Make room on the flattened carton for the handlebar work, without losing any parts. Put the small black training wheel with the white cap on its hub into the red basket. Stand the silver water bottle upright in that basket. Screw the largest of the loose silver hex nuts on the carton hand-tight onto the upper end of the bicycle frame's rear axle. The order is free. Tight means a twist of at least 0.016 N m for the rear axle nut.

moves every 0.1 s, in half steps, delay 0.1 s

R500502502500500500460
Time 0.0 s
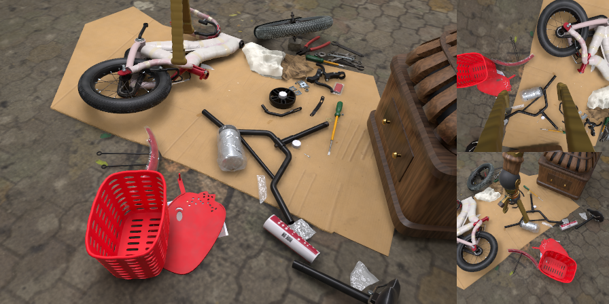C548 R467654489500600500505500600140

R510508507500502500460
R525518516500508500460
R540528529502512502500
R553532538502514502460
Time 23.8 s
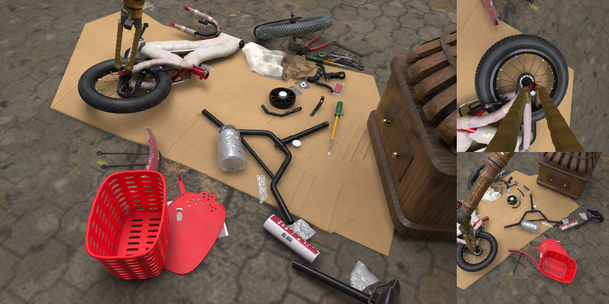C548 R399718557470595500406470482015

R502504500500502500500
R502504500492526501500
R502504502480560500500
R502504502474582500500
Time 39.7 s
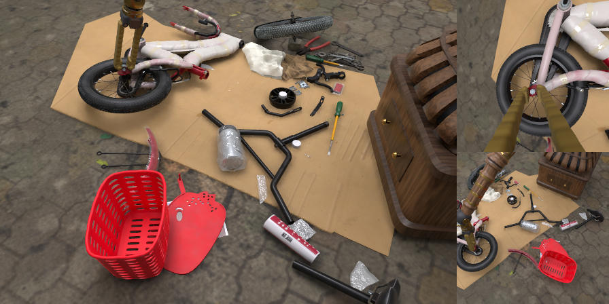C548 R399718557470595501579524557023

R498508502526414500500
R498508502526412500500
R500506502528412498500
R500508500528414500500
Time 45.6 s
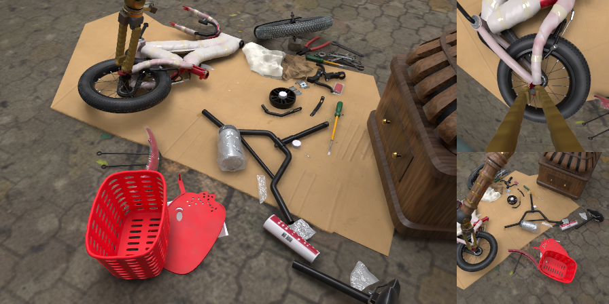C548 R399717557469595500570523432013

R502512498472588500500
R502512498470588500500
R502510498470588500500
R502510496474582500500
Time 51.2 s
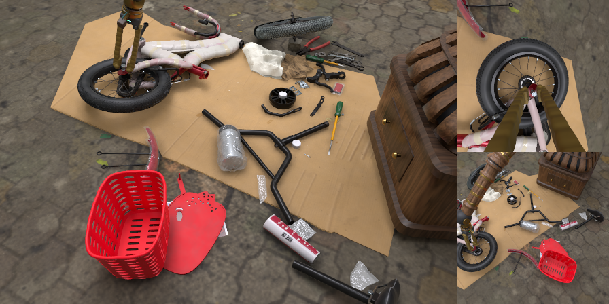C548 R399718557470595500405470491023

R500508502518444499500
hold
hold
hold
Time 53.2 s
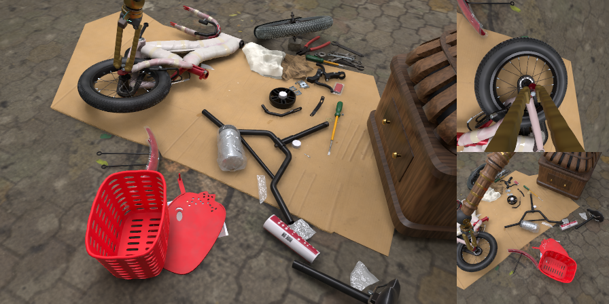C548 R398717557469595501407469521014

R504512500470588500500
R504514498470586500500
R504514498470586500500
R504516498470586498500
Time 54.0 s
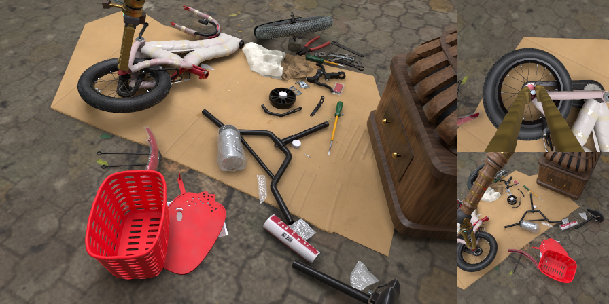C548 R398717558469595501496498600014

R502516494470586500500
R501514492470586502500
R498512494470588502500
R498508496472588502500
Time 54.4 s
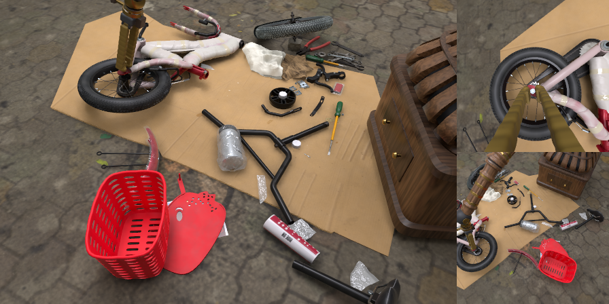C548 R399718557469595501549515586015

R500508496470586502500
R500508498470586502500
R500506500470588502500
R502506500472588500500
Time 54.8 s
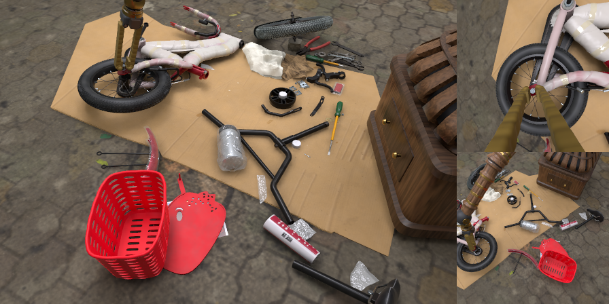C548 R398718557469595500591529529015

R502506500476574500500
R504506502486542501500
hold
R504508500
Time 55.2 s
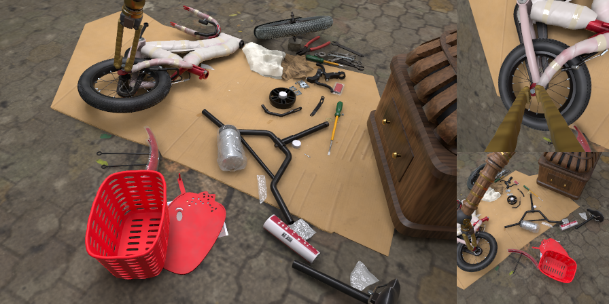C548 R398718557468595501595532494013

hold
R500504500500500500500
hold
hold
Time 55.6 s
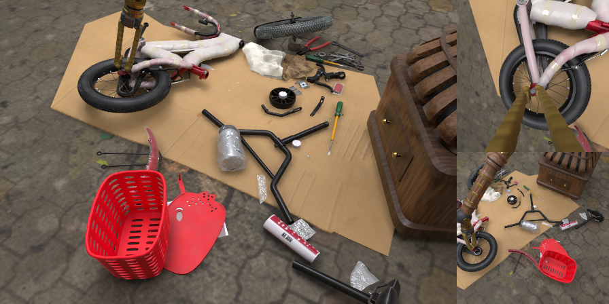C548 R398717557468595501594532494013

hold
R500504500500500500500
hold
hold
hold
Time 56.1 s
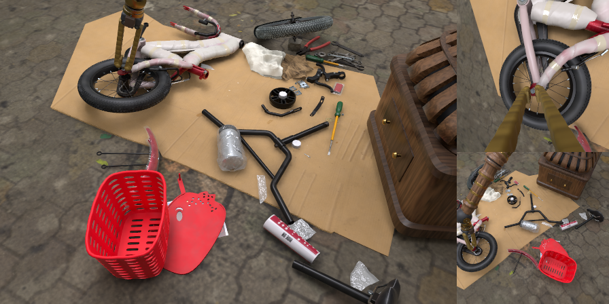C548 R398717557467595501594533495012

R500504500500500500511
hold
hold
hold
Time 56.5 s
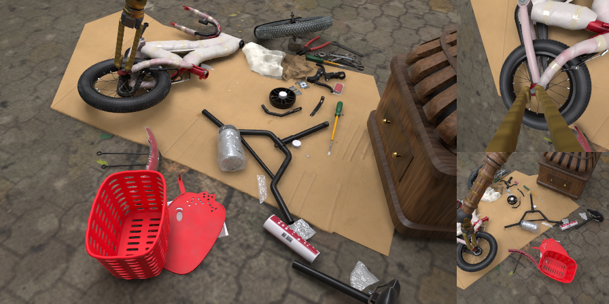C548 R399717557467594501594533495012

hold
hold
hold
hold
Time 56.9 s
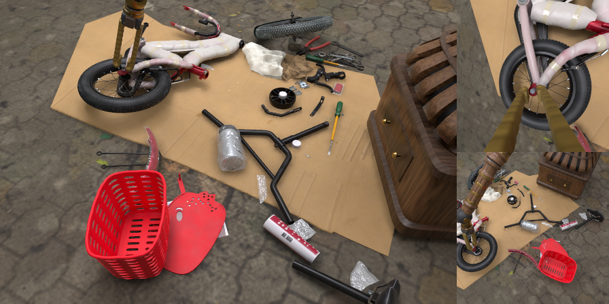C548 R399717557467595501594533495023

R500504500500498498500
R500508500508472495500
R502512498518440495500
R502512500524420496500
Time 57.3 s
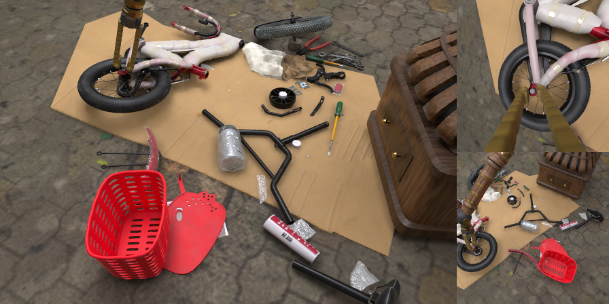C548 R399718557470595501594530517023

R500510502526416498500
R498508502526416500500
R498510502526416500500
R500510502526416500500
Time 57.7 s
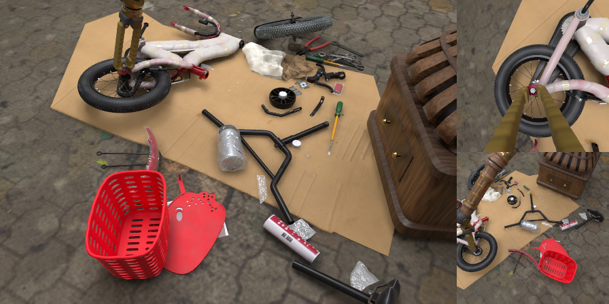C548 R399718557471596500565520573023

R498510502526420502500
R498510502516448501500
R498508500506480500500
hold
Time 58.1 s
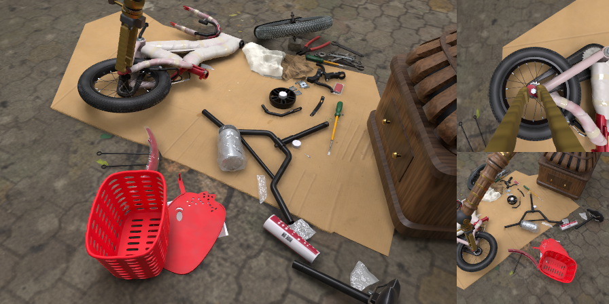C548 R399718557470595501533509594023

hold
hold
R500506500498500500488
hold
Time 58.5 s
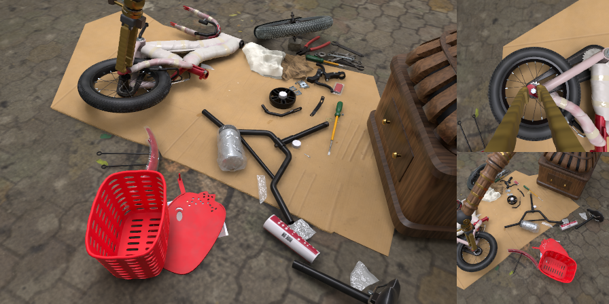C548 R399718557470595501532509594023

hold
hold
hold
hold
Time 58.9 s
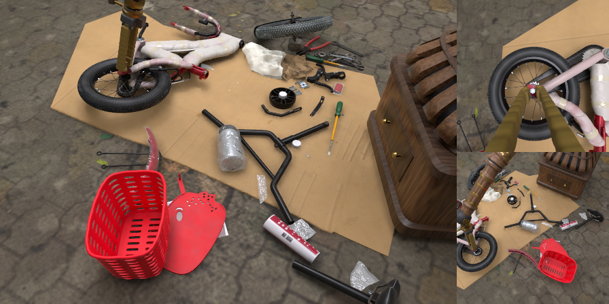C548 R399718558470595501532509594016

hold
hold
R498506496498504500500
R498508496490530501500
R498508496480558502500
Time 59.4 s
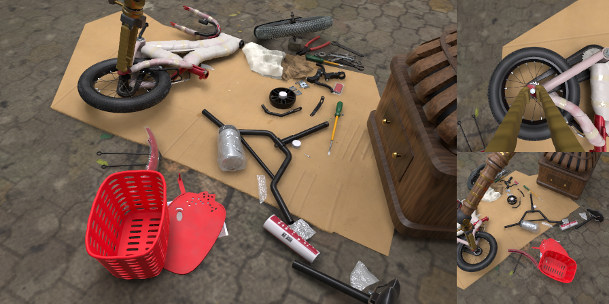C548 R399718558470595501535510593016

R498510494484548503506
R500510496492522501500
R500512496496506500500
hold
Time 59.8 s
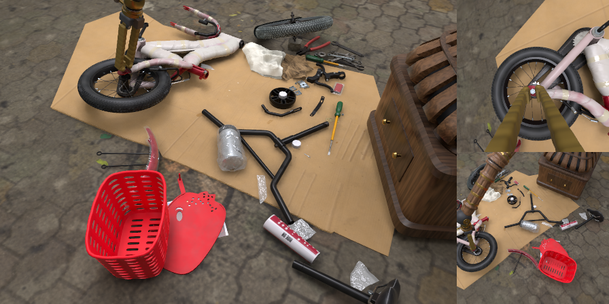C548 R399718557470595502558517579015

hold
hold
hold
R500510496498500500510
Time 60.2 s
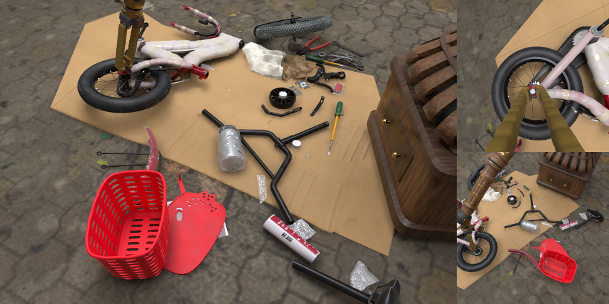C548 R399718557470595501559518579014

R500510496498500500509
R500508496
hold
R502508498
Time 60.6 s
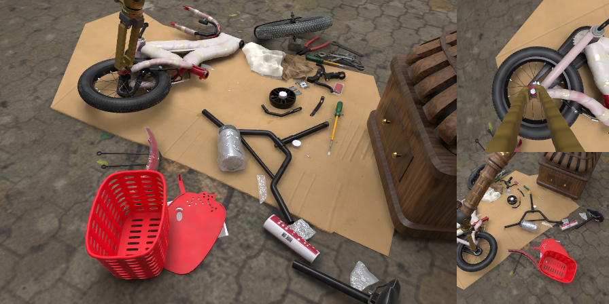C548 R398718557470595501558518579021

R502508500500494500500
R502508500510466501500
R502508502520434500500
R500508502526418500500
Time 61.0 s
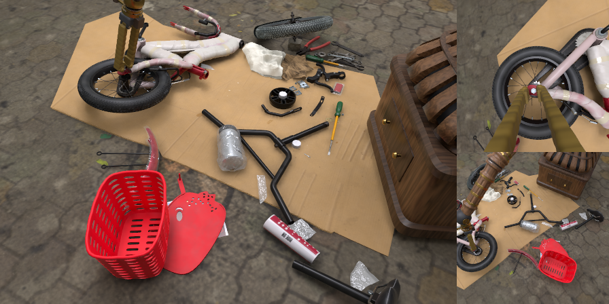C548 R399718557470595500544514589023

R498506502528414500500
R498504500528414500500
R498502500526416498500
R498502498518440499500
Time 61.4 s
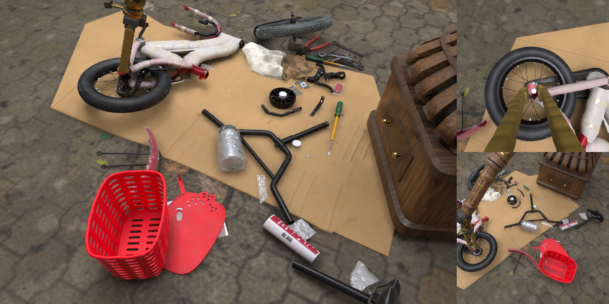C548 R399719557469595501483494598024

R500502498508472501500
hold
hold
R500502498500502498487
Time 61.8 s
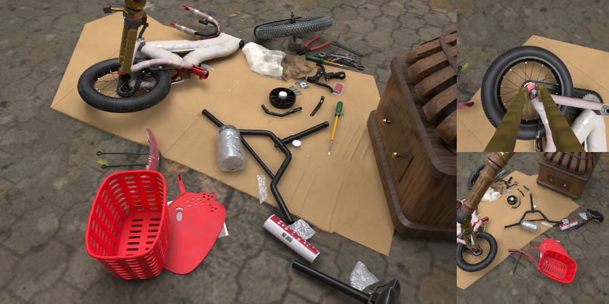C548 R399719557469595500464488592024

hold
hold
hold
hold
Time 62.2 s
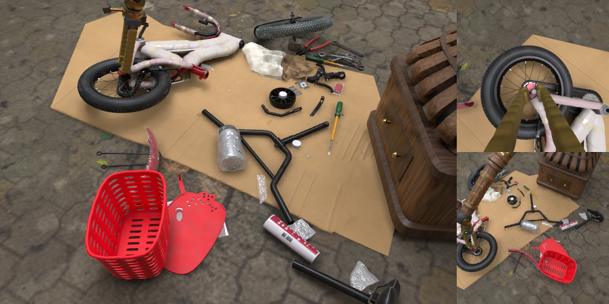C548 R399719558470595501464488593020

hold
hold
hold
hold
hold
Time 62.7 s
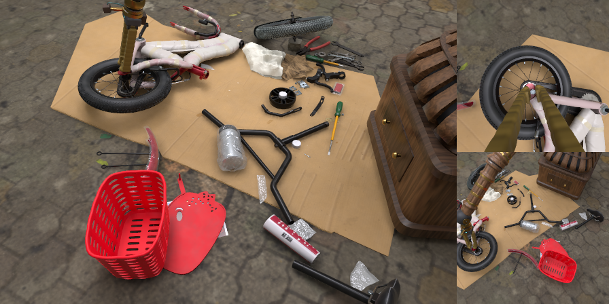C548 R399718558470595501464488593015

hold
R498504494490526501500
R498504494480560500500
R498502494474580500500
R498504494472586500500
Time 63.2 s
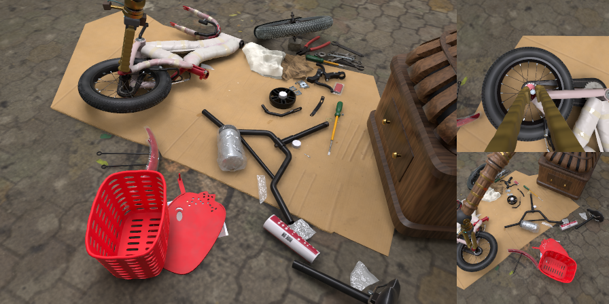C548 R399718558470595501498498600015

R498504496470588502500
R498504496470588502500
R500504496476572502500
R500506496486540501500
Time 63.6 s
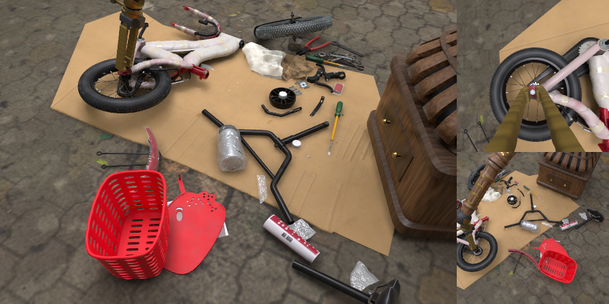C548 R399718557470595501550515585015

hold
hold
R500508496492522501500
R500508496484542501500
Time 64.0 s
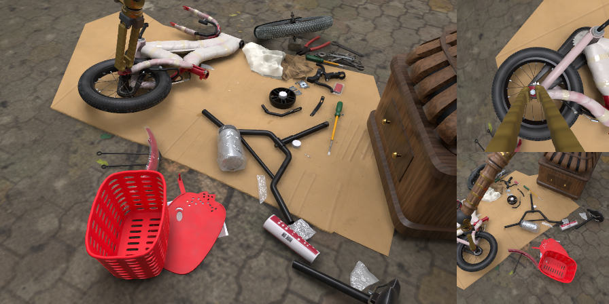C548 R399718557470595501562519576015

R500508496482550501500
R500508496484548501500
R500508498490532501500
hold
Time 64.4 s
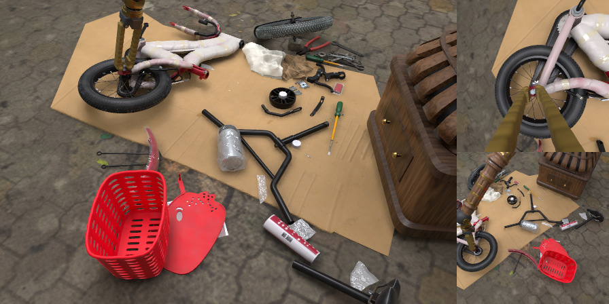C548 R399718557470595501582526552015

hold
R500504500500500500500
hold
hold
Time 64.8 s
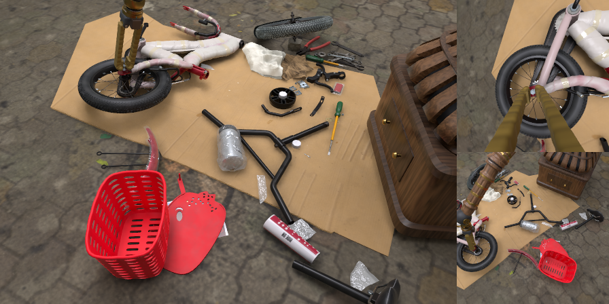C548 R399718557469595501582526551015

hold
R500504500500502500511
hold
hold
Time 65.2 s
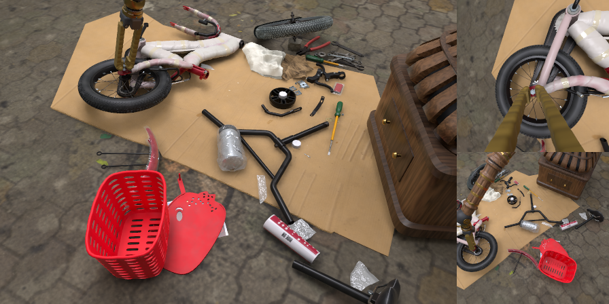C548 R399718557469595502582526551015

R500504500498500500500
hold
hold
R500506502
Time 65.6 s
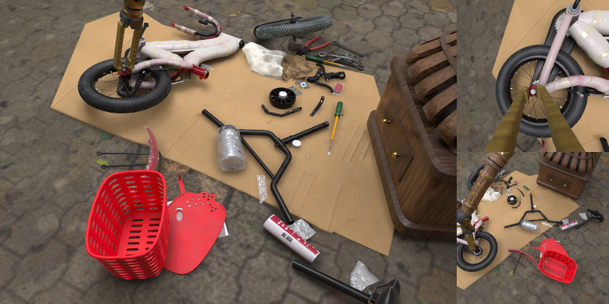C548 R399718557469595501582526551025

hold
hold
hold
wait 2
R500508502500498500500
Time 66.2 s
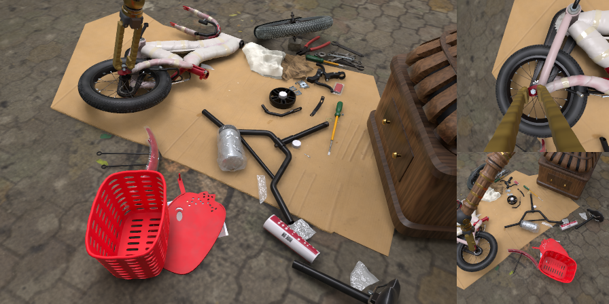C548 R399718557469595501582526551025

R500508500508474501500
R500510500518442499500
R500510502524422500500
R498510504526416500500
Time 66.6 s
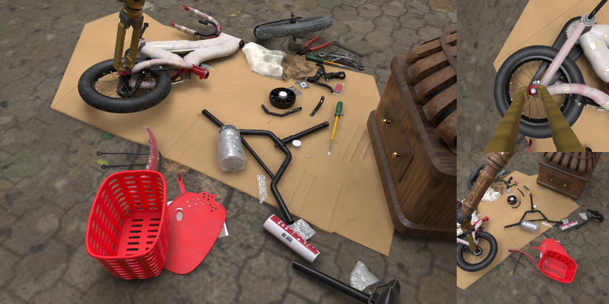C548 R399718557470595500559518579026

R498510504526414500500
R498508500528414500500
R500508500526416500500
R496502500526416500500
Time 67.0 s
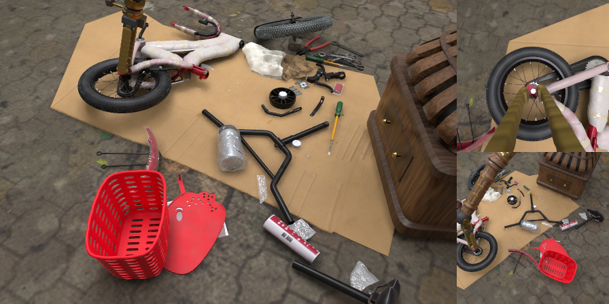C548 R399718557470595500501500600026

R500504500526416500500
R498502500528416500500
R498500502528416500500
R500504500526414498500
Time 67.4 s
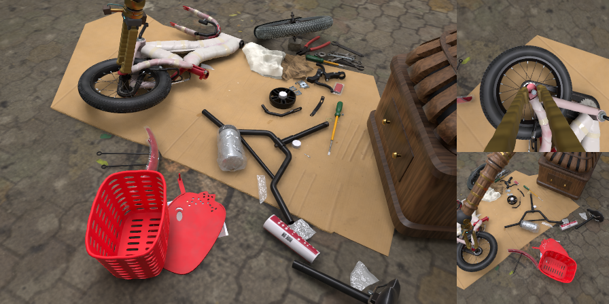C548 R399719557469595501443481580026

R500502502526416498500
R500504500526416498500
R498502500528416500500
R500506502528416500500
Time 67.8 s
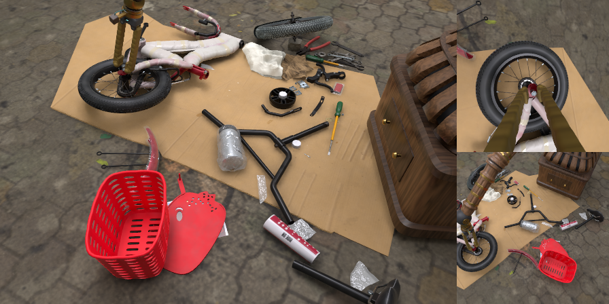C548 R399718556470595500408471527026

R501508508526414500500
R501508510526414500500
R502510506526414500500
R500508502520436500500
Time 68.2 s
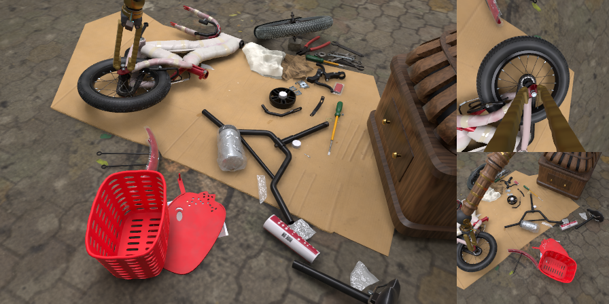C548 R399718557470595500412472462026

R498508504510470501500
hold
R498508500
hold
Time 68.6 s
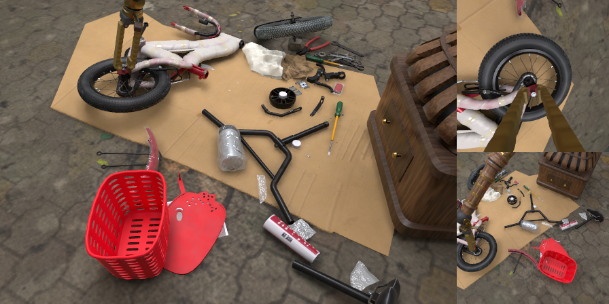C548 R399718557470595501417474450026

R498508500498500500485
hold
hold
hold
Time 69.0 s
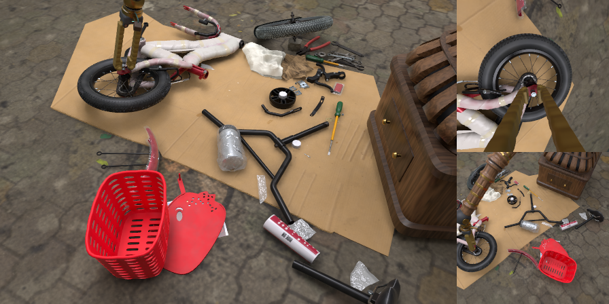C548 R399718557470596500417475450023

hold
hold
hold
hold
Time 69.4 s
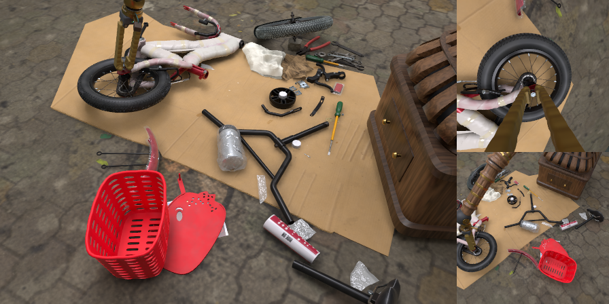C548 R399718557470595500418474450015

hold
hold
hold
R502506500494522502500
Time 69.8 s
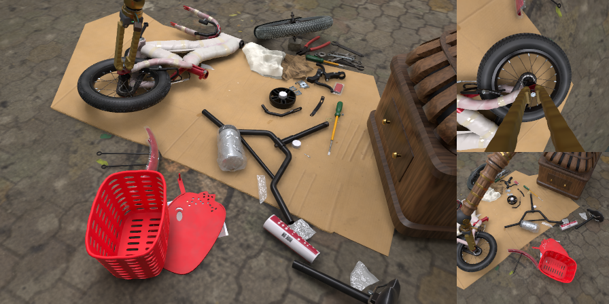C548 R399718557470595500418474450014

R502506500482556501500
R502506500474578500500
R504506500472586500500
R506506500472588500500
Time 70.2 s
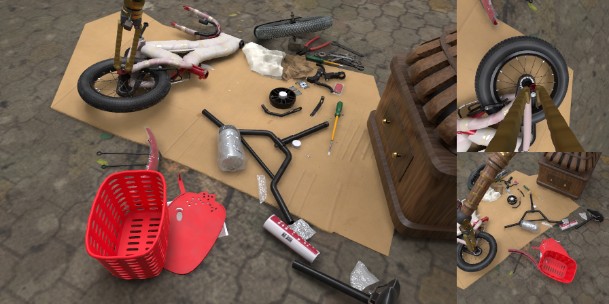C548 R398718557468595501405469498015

R508508503470588500500
R506512500470586498500
R506516500470586498500
R508518499470586498500
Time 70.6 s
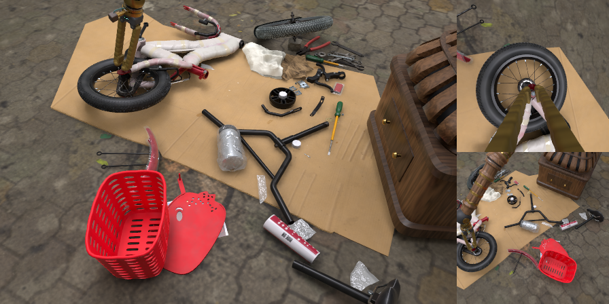C548 R398716557468595501424474560012

R508520499470586498500
R508518497470588498500
R508518495476572498500
R509518493486538499500
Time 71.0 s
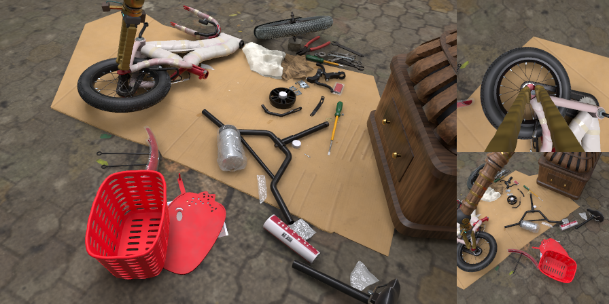C548 R398717558468595502471489595013

hold
hold
R500504500500500500500
hold
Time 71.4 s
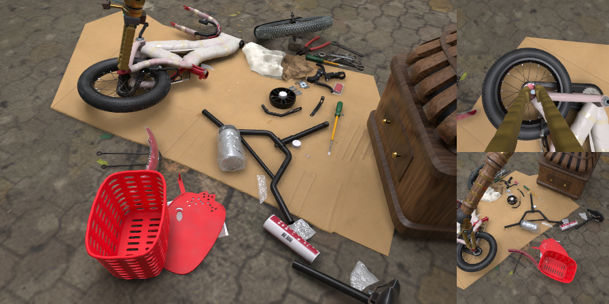C548 R398717558468595502476490596013

hold
hold
hold
R500504500500500500500
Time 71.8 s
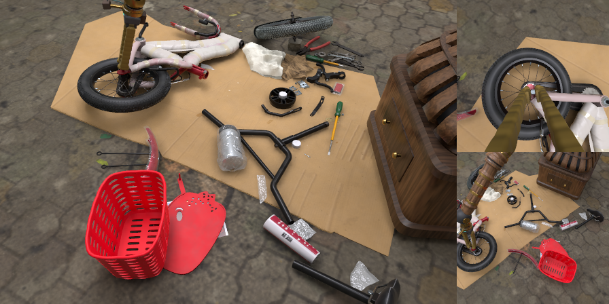C548 R398717558468595502475490596012

hold
hold
hold
hold
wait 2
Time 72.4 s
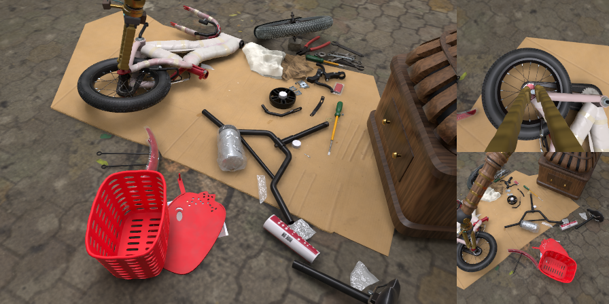C548 R398717558468595502475489596012

hold
R500504500500500500514
hold
hold
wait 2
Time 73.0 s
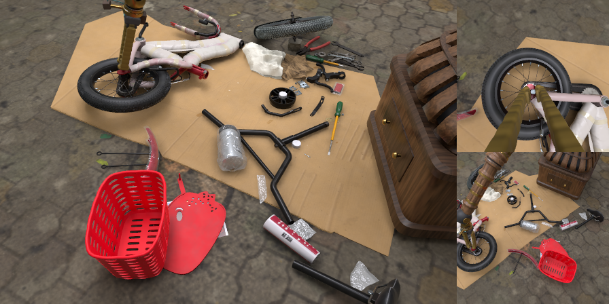C548 R398717558468595502475489596022

hold
hold
R500504500494510498500
R500506500488522497500
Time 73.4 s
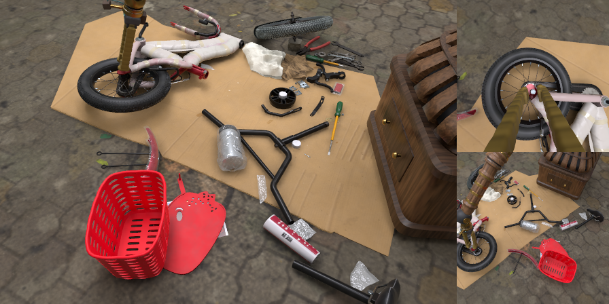C548 R398717558468595502478491597026

R500508500486530497500
R498506500488532499500
R500508498490532501500
R500506498490532501500
